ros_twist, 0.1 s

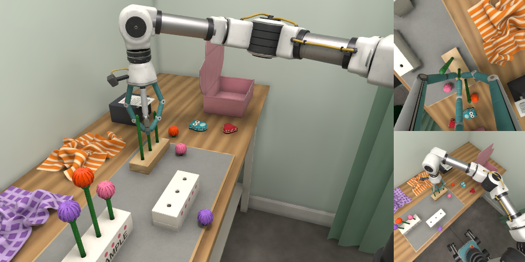R 681 -30 931, 0 0 -100, 63 -78 0, 10, tips 0 -13 198, 9 5 197, -9 5 197. Camera 205 543 1362, 41 -75 -51, -88 -48 -1

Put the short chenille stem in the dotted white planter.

twist: {linear: {x: -0.001, y: 0.003, z: -0.068}, angular: {x: 0.00, y: 0.00, z: 0.00}}
gripper: {position: 0.011}
thumb: {thumb_x: 0.000, thumb_y: 0.000, thumb_z: 0.000}
index: {index_x: 0.000, index_y: 0.000, index_z: 0.000}
middle: {middle_x: 0.000, middle_y: 0.000, middle_z: 0.000}
